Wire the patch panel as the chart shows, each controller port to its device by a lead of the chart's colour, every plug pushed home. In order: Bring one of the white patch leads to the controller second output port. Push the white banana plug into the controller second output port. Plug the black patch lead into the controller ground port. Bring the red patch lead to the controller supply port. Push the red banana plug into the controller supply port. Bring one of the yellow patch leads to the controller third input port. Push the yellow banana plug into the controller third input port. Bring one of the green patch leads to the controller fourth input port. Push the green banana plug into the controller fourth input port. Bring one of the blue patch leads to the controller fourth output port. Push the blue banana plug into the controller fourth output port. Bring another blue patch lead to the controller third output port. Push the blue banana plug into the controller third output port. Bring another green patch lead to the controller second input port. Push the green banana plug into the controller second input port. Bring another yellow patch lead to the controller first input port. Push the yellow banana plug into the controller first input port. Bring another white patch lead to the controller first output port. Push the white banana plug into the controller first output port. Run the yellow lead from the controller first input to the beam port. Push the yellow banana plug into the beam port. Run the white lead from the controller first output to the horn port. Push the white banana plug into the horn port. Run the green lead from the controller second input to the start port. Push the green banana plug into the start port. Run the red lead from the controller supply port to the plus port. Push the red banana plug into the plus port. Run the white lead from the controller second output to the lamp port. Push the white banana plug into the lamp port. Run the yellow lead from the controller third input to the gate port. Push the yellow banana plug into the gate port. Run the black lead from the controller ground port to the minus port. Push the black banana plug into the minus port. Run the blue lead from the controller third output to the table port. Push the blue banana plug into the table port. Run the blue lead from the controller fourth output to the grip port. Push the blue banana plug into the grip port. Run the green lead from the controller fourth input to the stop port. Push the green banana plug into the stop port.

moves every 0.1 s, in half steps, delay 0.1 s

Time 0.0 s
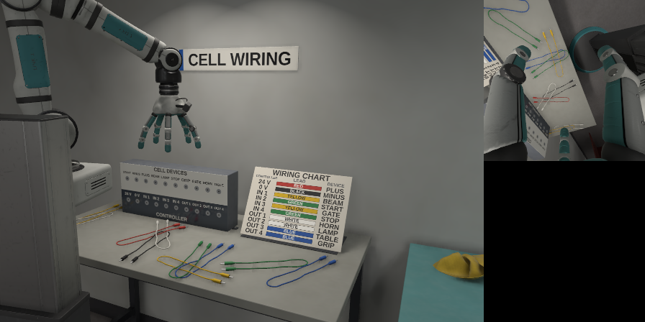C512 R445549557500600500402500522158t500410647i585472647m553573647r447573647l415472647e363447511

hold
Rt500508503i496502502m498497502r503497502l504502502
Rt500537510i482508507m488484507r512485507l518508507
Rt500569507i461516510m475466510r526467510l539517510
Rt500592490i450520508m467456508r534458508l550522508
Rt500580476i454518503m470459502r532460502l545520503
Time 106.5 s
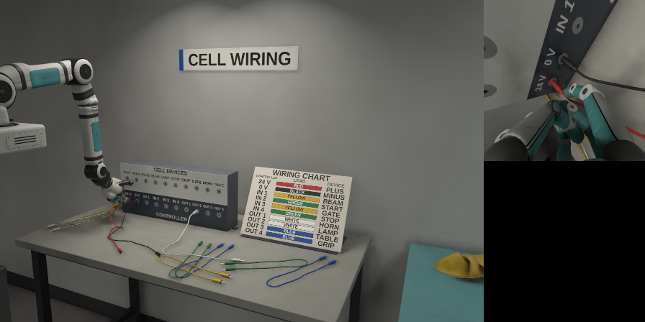C512 R362637694520570568428558462021t500528599i513496647m493489621r492511646l474492609e342494637

R569474410501520502500
R578482405500524500500
R581486402500526500500
R581488402500528500500
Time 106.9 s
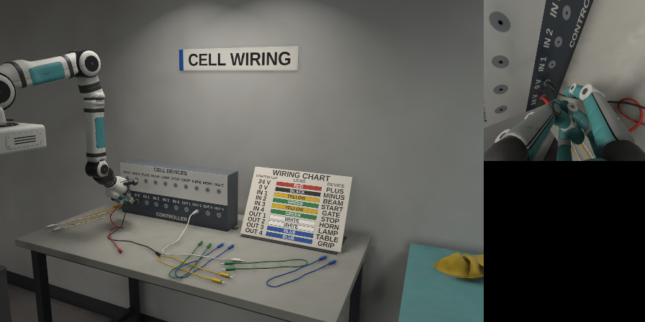C512 R377632674530571564422557473021t500529598i513496647m493489622r492511647l474492609e353487629

R580492400500530500500
R580494400499532498500
R581494402499534498500
R579496403500534500500
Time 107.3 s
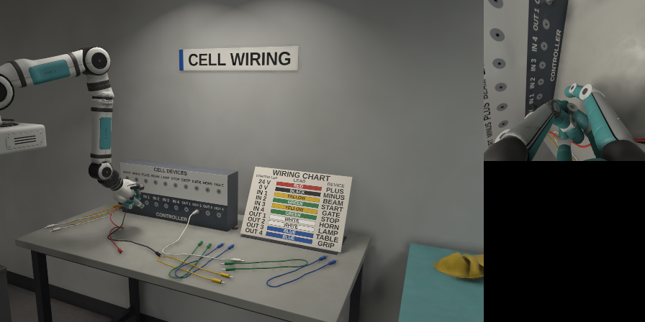C512 R395631653544571556418557491021t500528598i513496647m493489622r492511647l474492609e366485618

R579496403500534500500
R581498402498536501500
R580498405498536499500
R580498405499536498500
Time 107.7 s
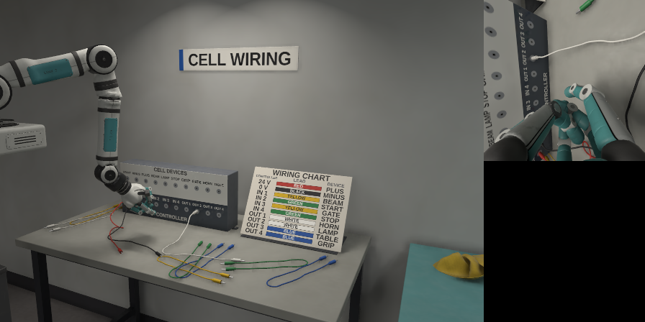C512 R415630629557571541419557515021t500529598i513496647m493489622r492511647l474492609e378484602

R580500405500536500500
R581500404500536500500
R580502405498536499500
R580502405498536499500
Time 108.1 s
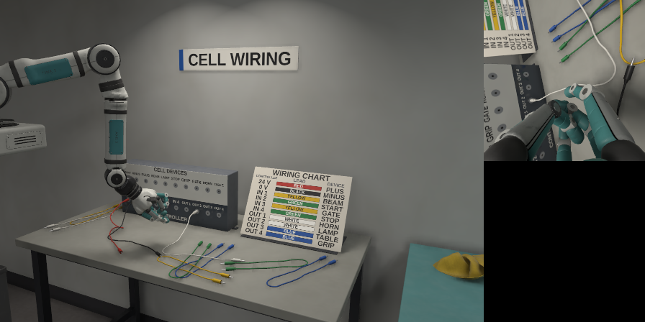C512 R431631610565571527425557534021t500528598i513496647m493489622r492511647l474492609e384484592

R580506405500534500500
R579508403500532500500
R579512403498530499500
R580514405498528499500
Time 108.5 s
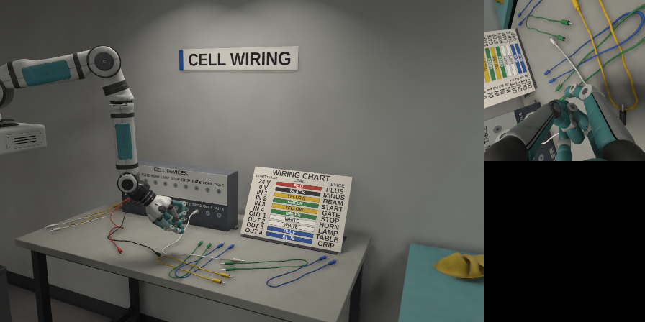C512 R449633588570571510435557551021t500528598i513496647m493489622r492511647l474492609e390487580

R578518407500526500500
R574522408500524500500
R567532417500520500500
R555542433500516500500
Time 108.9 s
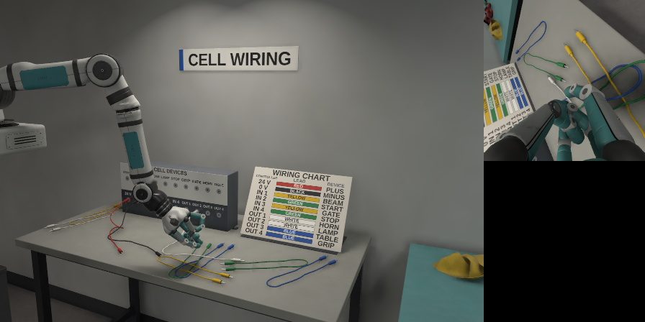C512 R466638568570571496446557562021t500529598i513496647m493489622r492511647l474492609e394494568

R531546459
R510544484498502499500
R499526498
hold
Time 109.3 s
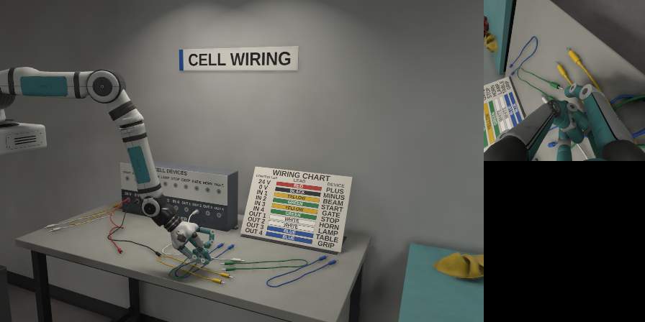C512 R473648560570571492449557564021t500528598i513496647m493489622r492511647l474492609e396506562

hold
R496498499
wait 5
R496498501
hold
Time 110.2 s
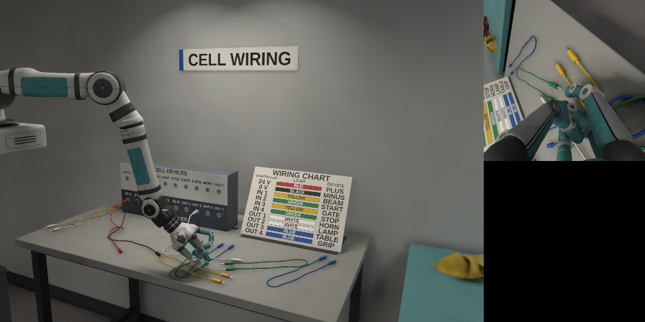C512 R472648560570571492449557564021t500528599i513496647m493489621r492511647l474492609e396507563

hold
hold
R510508493
R525520486502498499500
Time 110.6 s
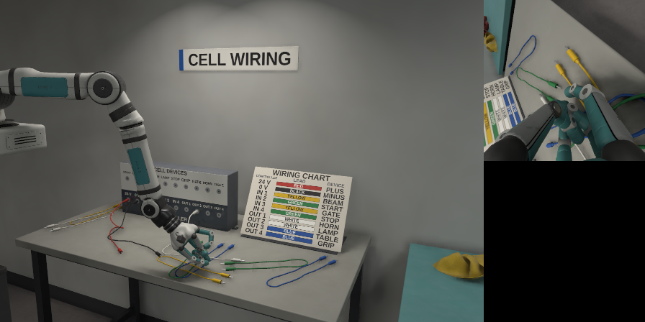C512 R473649560570571492449557564021t500529598i513496647m493489622r492511647l474492609e396508563

R535532483
R536538483502498499500
R524532489
R507518496499498498500
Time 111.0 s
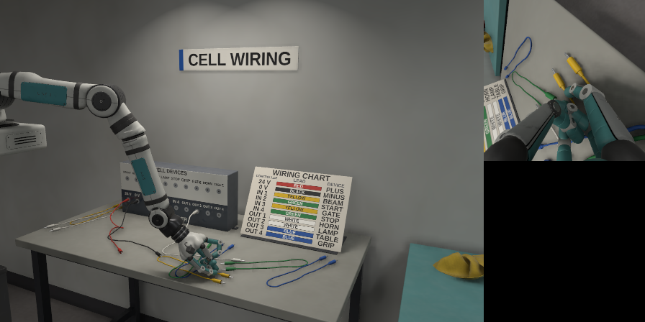C512 R480656557570571494448557564021t500528599i513496647m493489621r492511647l474492609e396517560

R498508501
Ri504502502r501504502
R498504499i507504503r502507503
Ri509506503r503510503
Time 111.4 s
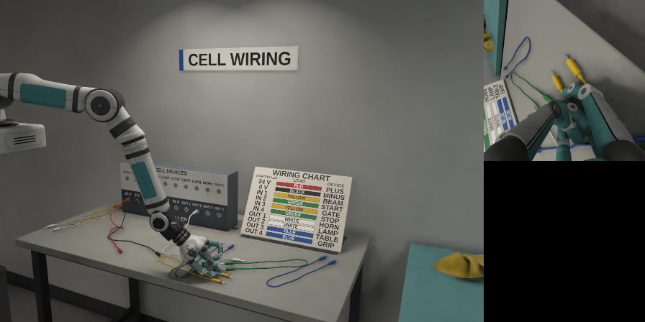C512 R481657557571570494448557563020t500529598i511494646m493489622r491508646l474492609e395520559

Ri512507504r504513504
Ri513507504r503514504
hold
hold
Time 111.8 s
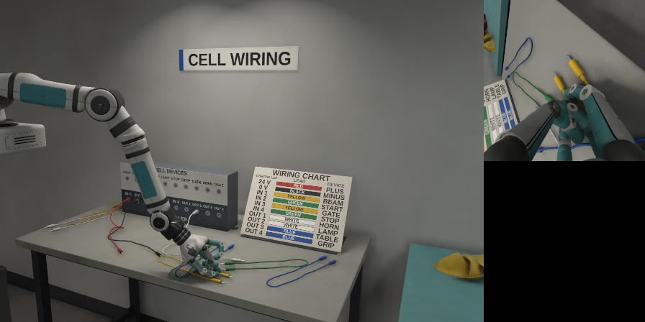C512 R482656557571570494449558563021t500528599i513497646m493489622r493512647l474492609e395519559

Ri491501497r504492497
Ri487502492r507488492
hold
Ri494503495r504495496
Ri492504495r506494495
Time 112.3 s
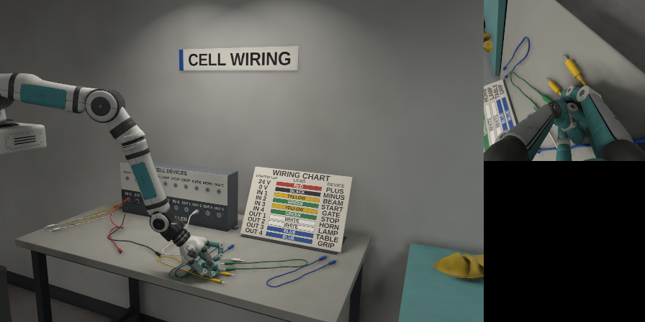C512 R481658556571570494448557563016t500529598i506496643m493489622r495504643l474492609e395520559

Ri492504495r506493494
Rr506492493
Rr506492493
hold
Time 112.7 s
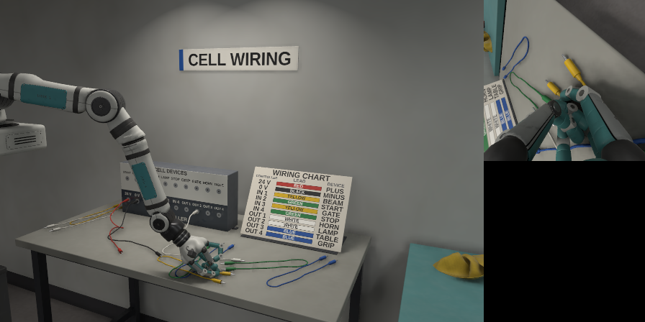C512 R481658557571571494448557563016t500528598i505495643m493489622r494503643l474492609e395520559

hold
hold
hold
R498478499
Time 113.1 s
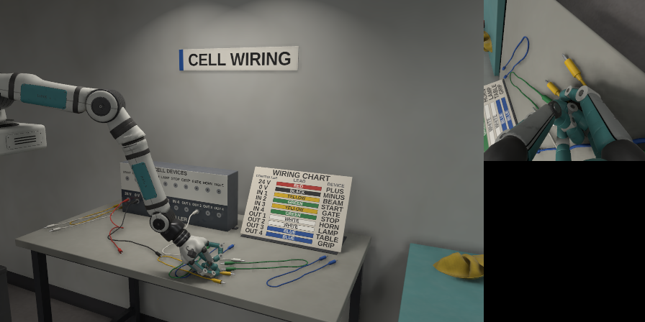C512 R481658557571571494448557563016t500529598i505494643m493489622r494502642l474492609e395520559

R496458501
R495434510501496496500
R491416519499492490500
R489400533499488484500
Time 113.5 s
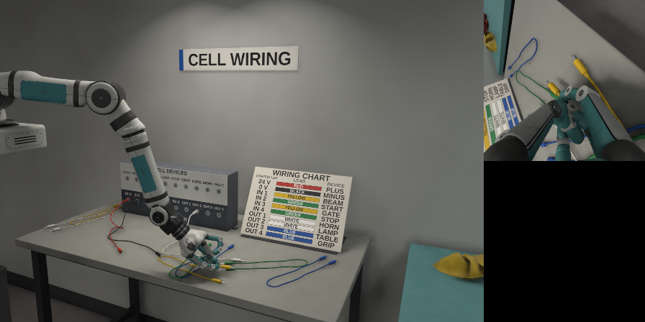C512 R480647558572569496448558562016t500528598i505494643m493489622r494502642l474492609e396507560

R486392544500482479500
R486390550501478477500
R486390550503478474500
R486390550504476472500
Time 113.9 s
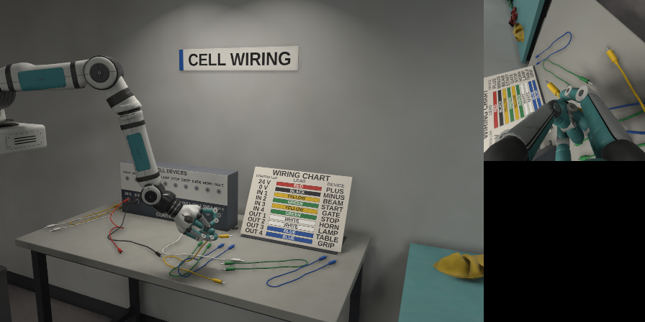C512 R478627567581559504450565556016t500528598i505494643m493489622r494502642l474492609e394494562

R486388550504474472500
R486390548506474471500
R486390548510474470500
R486390550510472470500
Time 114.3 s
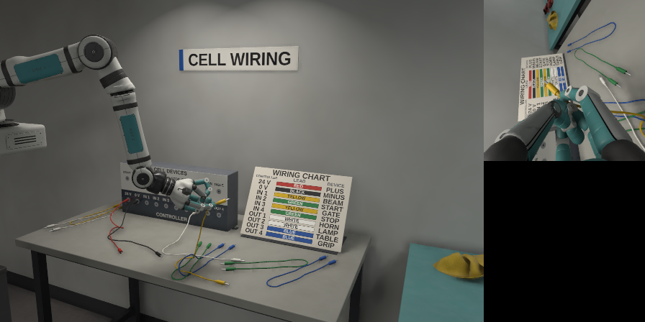C512 R476603578589541521454574550016t500529598i505494643m493489622r494502642l474492609e390480563

R488388550510472470500
R487388548512474471500
R487390548513476475500
R489388545512476478500
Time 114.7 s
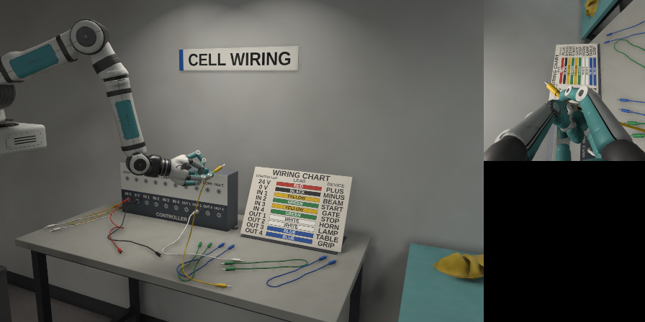C512 R473578590589520540461579547016t500528599i504494642m493489621r494502642l474492609e386469562

R491386538512478478500
R492390523509484483500
R495400510507488489500
R495418504
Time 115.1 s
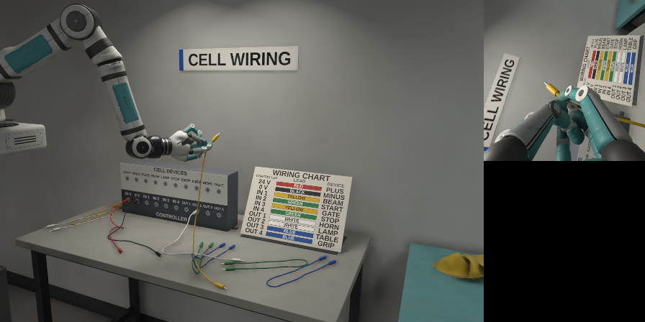C512 R471551599584502555466581548016t500529598i504494642m493489622r494502642l474492609e377455561

R496438501503498497500
R498440501
R498434501
R498432499
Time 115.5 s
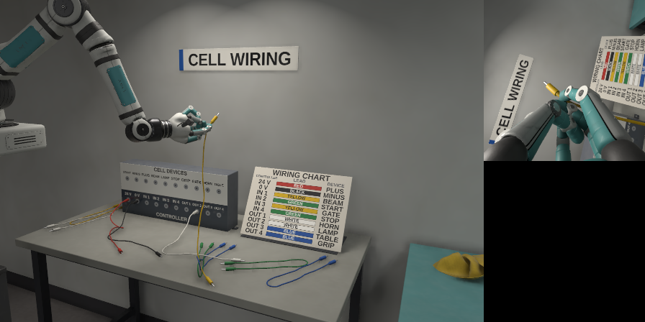C512 R471539599583500556467580549016t500528599i504494642m493489622r494502642l474492609e371449560

R498434499
R498434499
R498432499
R496432499
